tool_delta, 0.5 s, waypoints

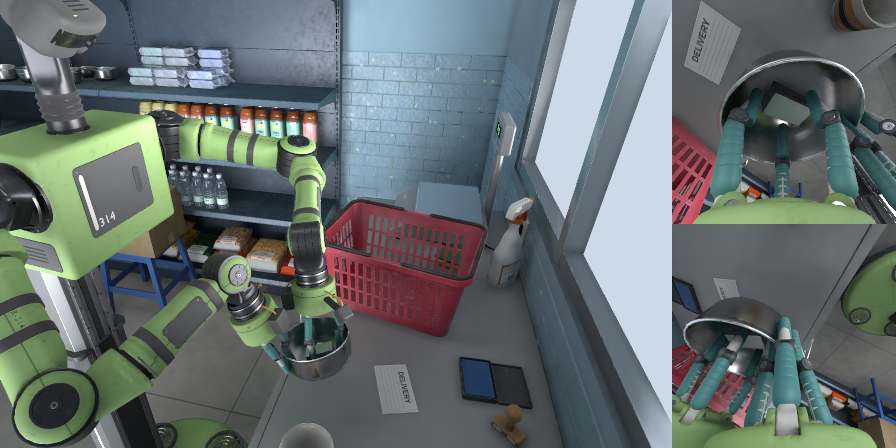R -93 621 556, 39 92 -1, -76 31 -57, 10. L -26 617 593, 12 97 -22, -44 -15 -89, 56. Camera 770, 0 49 87, 100 0 0

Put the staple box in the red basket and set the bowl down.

R500500499501500500490 L500500500500500500480
